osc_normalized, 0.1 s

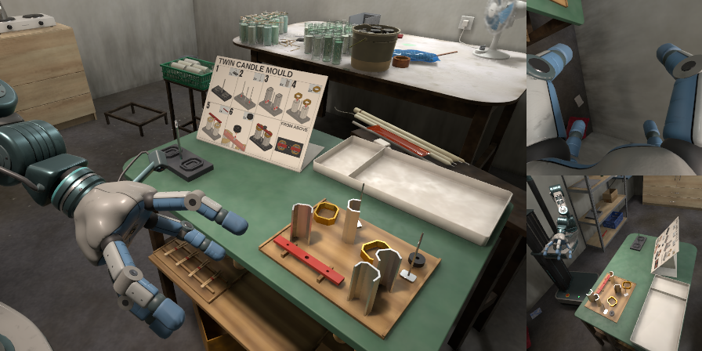R 250 -297 263, 5 -88 -47, -87 -27 41, 146, tips 0 -82 158, 83 0 158, 0 83 158, -83 0 158. Base. Camera 25 -493 602, 75 36 -55, 43 -90 0

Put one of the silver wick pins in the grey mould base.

[0.000, 0.000, 0.000, 0.000, 0.000, 0.000, -0.58, 0.000, 0.031, 0.002, -0.027, 0.000, 0.002, 0.000, -0.027, 0.003, 0.027, 0.000, 0.003, 0.000, 0.000, 0.000]
